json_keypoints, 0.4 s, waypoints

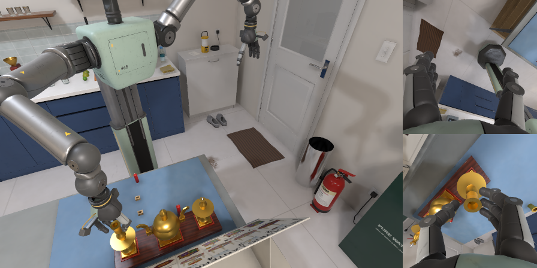R 566 -445 229, 0 0 -100, -90 -44 0, 39, tips 0 -29 145, 23 26 147, 0 27 147, -23 26 146. L 455 471 517, 0 0 -100, 0 -100 0, 126, tips 0 76 145, 23 -74 147, 0 -74 147, -23 -74 147. Base. Camera 1035 -498 906, -54 56 -63, 74 68 -3
{"right": {"points": [566.3, -445.2, 349.4, 592.9, -432.2, 229.4, 540.1, -458.0, 229.3], "thumb": [0.0, -29.3, 144.6], "index": [23.0, 26.0, 146.6], "middle": [0.0, 27.1, 147.0], "ring": [-23.0, 26.4, 146.4]}, "left": {"points": [455.8, 471.2, 636.7, 455.5, 398.1, 516.8, 455.5, 544.2, 516.6], "thumb": [0.0, 75.7, 144.9], "index": [23.0, -74.1, 146.5], "middle": [0.0, -74.1, 146.5], "ring": [-23.0, -74.1, 146.5]}, "base": [0.0, 0.0, 0.000]}

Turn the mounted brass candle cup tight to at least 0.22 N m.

{"right": {"points": [562.6, -443.1, 349.7, 569.2, -418.0, 229.7, 555.8, -468.2, 229.7], "thumb": [0.0, -23.1, 144.6], "index": [23.0, 17.9, 146.6], "middle": [0.0, 26.1, 146.0], "ring": [-23.0, 18.4, 146.4]}, "left": {"points": [455.7, 471.0, 637.1, 455.4, 397.9, 517.2, 455.5, 544.0, 517.1]}}
